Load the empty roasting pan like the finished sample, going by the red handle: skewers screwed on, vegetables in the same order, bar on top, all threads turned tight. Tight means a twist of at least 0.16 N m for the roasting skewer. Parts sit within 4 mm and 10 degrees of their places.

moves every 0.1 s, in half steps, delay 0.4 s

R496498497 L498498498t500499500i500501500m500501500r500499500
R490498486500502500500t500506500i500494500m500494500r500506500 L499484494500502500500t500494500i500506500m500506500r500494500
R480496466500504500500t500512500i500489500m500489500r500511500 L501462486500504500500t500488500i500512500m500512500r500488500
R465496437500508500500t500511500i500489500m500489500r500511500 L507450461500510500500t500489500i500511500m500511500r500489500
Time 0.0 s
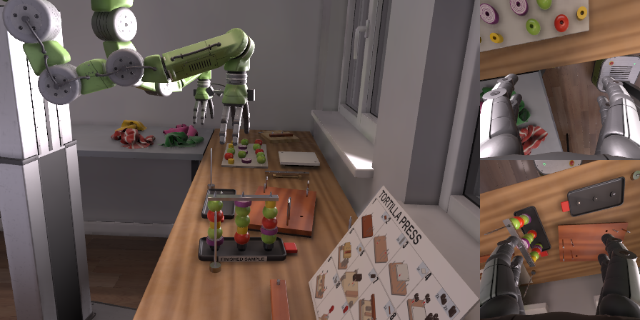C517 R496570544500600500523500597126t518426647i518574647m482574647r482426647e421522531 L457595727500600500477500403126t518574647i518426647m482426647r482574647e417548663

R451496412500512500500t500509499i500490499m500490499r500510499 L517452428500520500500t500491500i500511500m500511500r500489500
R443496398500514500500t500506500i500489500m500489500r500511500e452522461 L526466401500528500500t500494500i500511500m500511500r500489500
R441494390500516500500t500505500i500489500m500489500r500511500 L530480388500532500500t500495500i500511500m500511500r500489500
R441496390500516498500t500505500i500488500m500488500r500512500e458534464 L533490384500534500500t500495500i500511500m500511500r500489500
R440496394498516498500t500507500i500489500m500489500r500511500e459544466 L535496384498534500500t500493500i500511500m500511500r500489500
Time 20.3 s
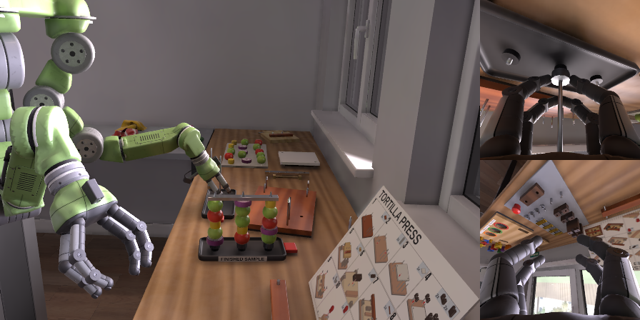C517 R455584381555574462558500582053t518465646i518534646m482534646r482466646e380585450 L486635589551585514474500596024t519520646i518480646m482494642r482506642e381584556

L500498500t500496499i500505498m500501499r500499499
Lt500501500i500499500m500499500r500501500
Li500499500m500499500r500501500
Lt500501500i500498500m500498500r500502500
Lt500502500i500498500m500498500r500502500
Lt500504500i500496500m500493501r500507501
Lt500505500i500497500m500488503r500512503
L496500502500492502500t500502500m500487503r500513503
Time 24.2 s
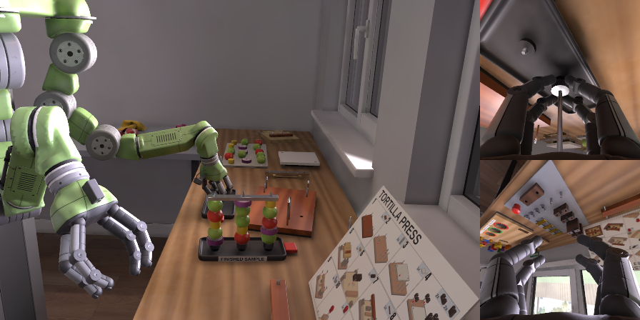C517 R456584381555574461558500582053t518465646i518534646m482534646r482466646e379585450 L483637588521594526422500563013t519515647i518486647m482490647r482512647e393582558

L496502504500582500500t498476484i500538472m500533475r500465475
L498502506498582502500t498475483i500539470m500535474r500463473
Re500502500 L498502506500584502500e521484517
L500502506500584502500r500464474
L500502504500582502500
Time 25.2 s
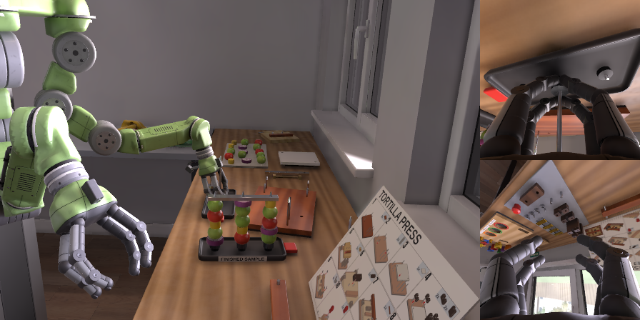C517 R455584381555574462558500582053t518465646i518534646m482534646r482466646e380585449 L483637588531594483546500589000t520506644i518492645m482496643r482505643e396579565

L504502502502584502500
L504502502502584502500
L504502500504582500500
L504502500504582500500
L504502500504584500500
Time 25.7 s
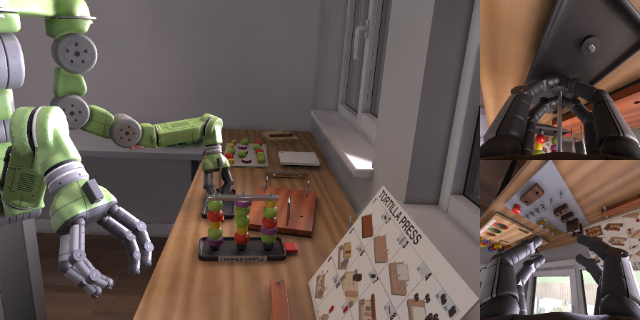C517 R455584381555574462558500582053t518465646i518534646m482534646r482466646e380585449 L483637588511593466595500531000t520506644i518492645m482496643r482505643e411572573

L504502500504584500500e550472500
Re498494502 L502502498502584498500e542488492
L502502498502584498500e533498486
L502502498504584498500e527496481
Re502500500 L502502496504584498500e519502475
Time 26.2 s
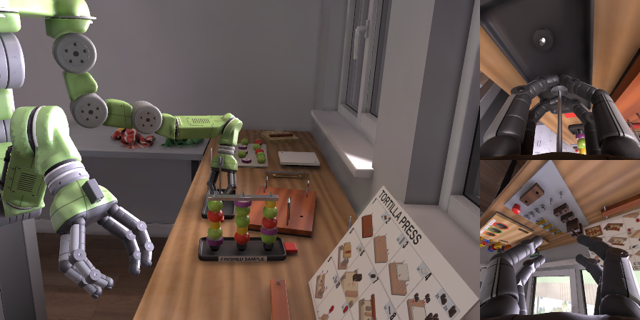C517 R455584381555574461558500582053t518465646i518534646m482534646r482466646e380585449 L483637588484593468590500455000t520506644i518492645m482496643r482505643e426563577

L502502496502584498500
L500502496502584498500
Re500498500 L500502496502580496500e490510468
L500502496502568496500
L500502498502550496500
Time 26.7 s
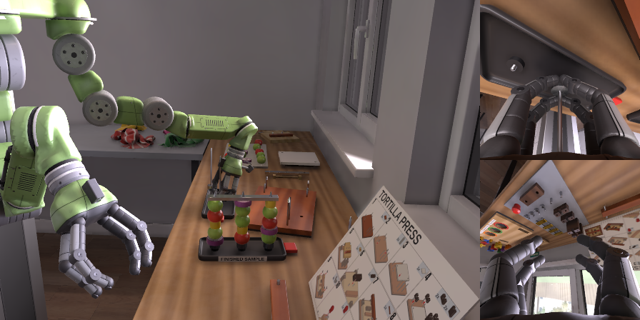C517 R456584381555574462558500582053t518465646i518534646m482534646r482466646e379585450 L484637588466593488533499405000t520506644i518492645m482496643r482505643e433561572

L500502498500528496500
hold
L500502500
hold
Li500539471
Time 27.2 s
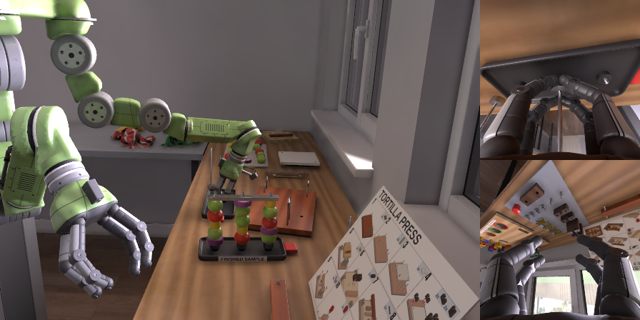C517 R455584381555574462558500582053t518465646i518534646m482534646r482466646e379585450 L484637588466594509472499404000t520506644i518492645m482496643r482505643e431561567

L500500500t499484489i500529481m500525484r500474484
Lt499501498i500506495m500502498r500497498
Lt499515502i500488501m500484503r500514503
Lt499518504i500485502m500482504r500516504
Lt499518504i500484503m500482505r500518505
Lt499507501i500492501m500491502
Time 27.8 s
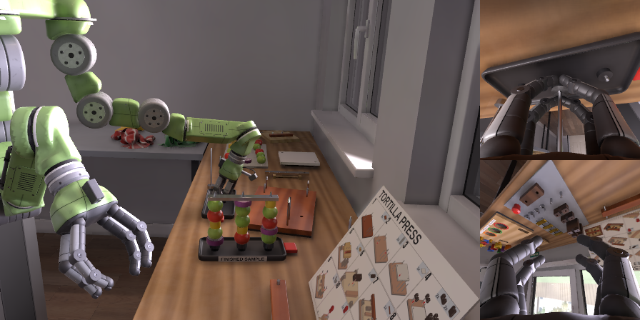C517 R456584381555574461558500582053t518465646i518534646m482534646r482466646e379585450 L484637588466594509472499404000t520505643i518492645m482496643r482506643e431561567

L500496500502492500500t499500500i500498500m500497500r500503500
L498494500502482500500i500501500
L500496502500466500500m500501500
L502498504500450500500i500501500r500499500
L500498506500426500500
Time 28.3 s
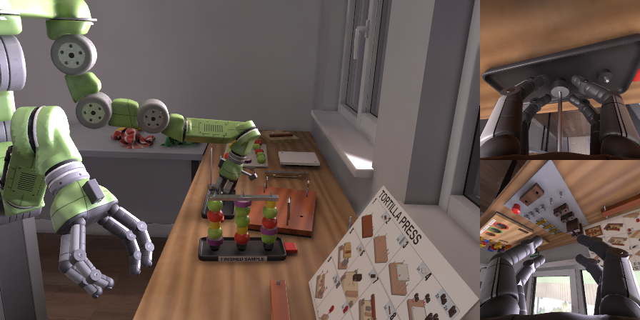C517 R456584381555574461558500582053t518465646i518534646m482534646r482466646e379585450 L484637588466594509474500404032t518524647i518477647m482477647r482524647e431562567

L500498508500408498500
L496500508500400498500
L494498508500398500500
L492498506500396500500
L490498504500396500500
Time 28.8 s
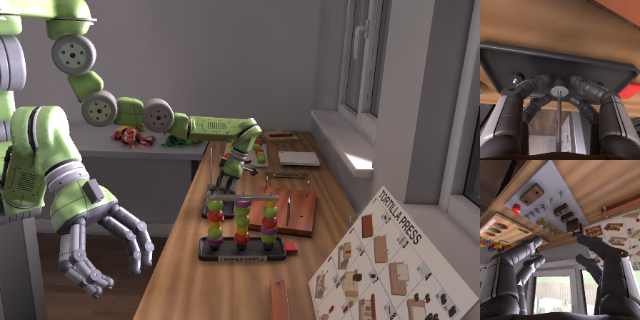C517 R456584381555574462558500582053t518465646i518534646m482534646r482466646e379585450 L485637588467594490529500404029t518523647i518478647m482478647r482522647e433563572

L490500502500398500500
L490500500500398500500
L490500500500398500500
L490500498500396500500
L490498496500396500500
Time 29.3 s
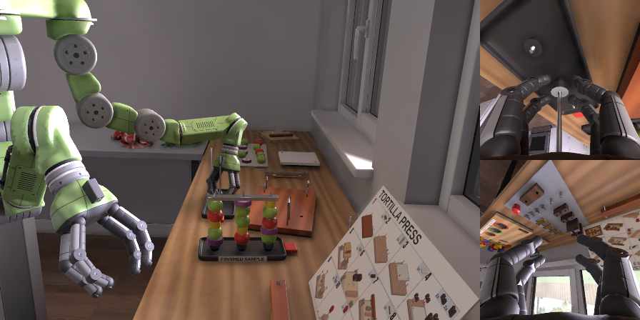C517 R455584381555574461558500582053t518465646i518534646m482534646r482466646e379585450 L484637589490594467595500470029t518522647i518478647m482478647r482522647e421574576

L490498496500398500500
L494498494500398500500
L494500492500396500500
L496498492500396500500
L496500492498396500500
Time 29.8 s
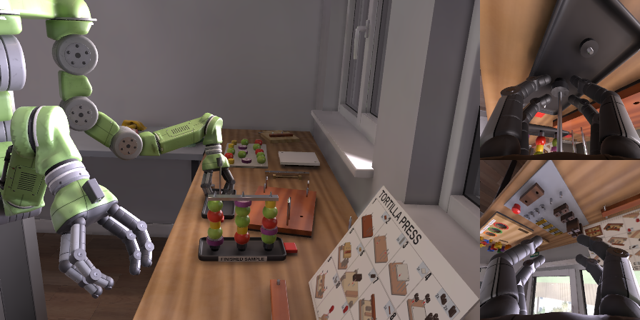C517 R455584381555574461558500582053t518465646i518534646m482534646r482466646e379585450 L482637589523594475574500568029t518522647i518478647m482478647r482522647e402587569

L500498492498396500500
L500500492500396500500
L502498494500396500500
L504500496500400498500
L506498498500416498500
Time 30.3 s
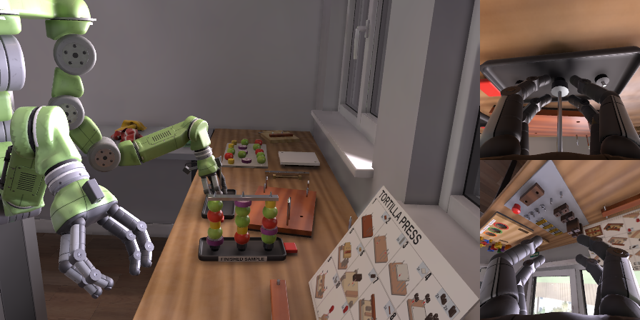C517 R455584381555574461558500582053t518465646i518534646m482534646r482466646e379585450 L482637588533594505486500599029t518522647i518478647m482478647r482522647e390593560

L504498500500436500500
L500500500500464500500
hold
hold
L498498502
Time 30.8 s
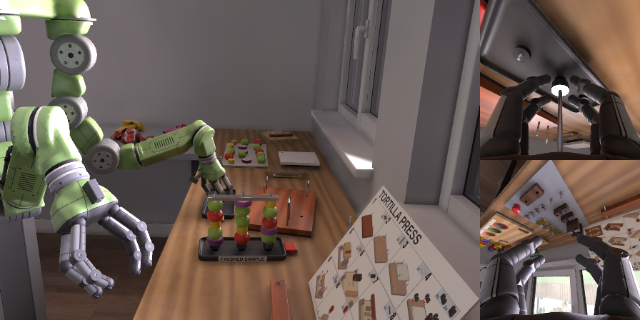C517 R456584381555574461558500582053t518465646i518534646m482534646r482466646e379585450 L483637588522594526424500565029t518522647i518478647m482478647r482522647e395593558

Lt500497500i500503500m500503500r500497500
L500500502498500500500t500495500i500506500m500505500r500495500
Lt500495500m500505500r500495500
Lt500495500i500506500m500505500r500495500
Lt500495500i500506500m500505500r500495500
